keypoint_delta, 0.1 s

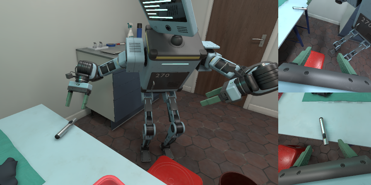R -314 416 672, -15 79 -60, -97 0 25, 80. L 288 289 549, -63 64 43, 56 0 83, 80. Camera 1222, 1 44 90, 100 -3 0

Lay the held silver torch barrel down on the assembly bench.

R505473522501500500501500499 L500500500
